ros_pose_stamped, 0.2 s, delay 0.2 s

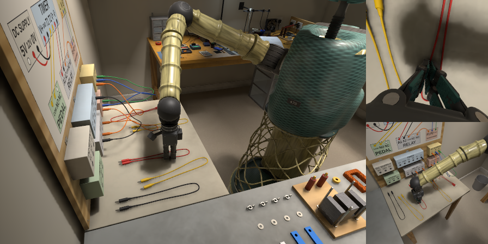R 763 -235 17, 0 0 -100, -60 -80 0, 4. Base. Camera 1171 255 676, -56 -57 -61, -73 69 3
pose: {position: {x: 0.7625, y: -0.2349, z: 0.0169}, orientation: {x: 0.949, y: -0.316, z: 0.002, w: 0.000}}
gripper: {position: 0.0035}
base: {forward: 0.0000, left: 0.0000, turn_left: 0.000}

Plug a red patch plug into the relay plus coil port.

pose: {position: {x: 0.7501, y: -0.2200, z: 0.0305}, orientation: {x: 0.963, y: -0.270, z: 0.002, w: 0.000}}
gripper: {position: 0.0000}
base: {forward: -0.0001, left: 0.0000, turn_left: 0.000}
